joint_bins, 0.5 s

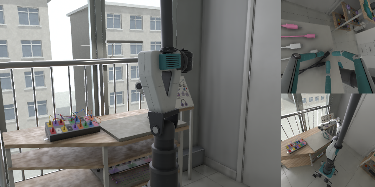R joints 94 64 -124 85 -78 100 71, 302 -435 60, -69 -9 -72, -47 82 34, 28, tips 0 -21 199, 18 10 200, -18 10 200. Torso joints 343. Base. Camera -628 870 533, 65 -74 -18, -75 -66 -1

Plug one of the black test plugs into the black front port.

134 138 128 166 96 117 118 29 128 129 128 128 129 128 128 128 128 128 128 128 128
